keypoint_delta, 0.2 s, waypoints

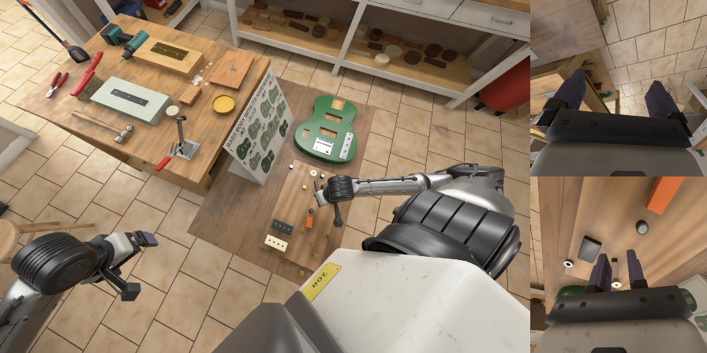R 241 718 158, 0 100 1, -96 0 -29, 27. L -338 493 -31, 0 100 0, -75 0 -66, 94. Base. Camera 808, 0 94 34, 100 0 0

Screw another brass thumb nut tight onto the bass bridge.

R485501442497500505503500492 L500500500 B500500500
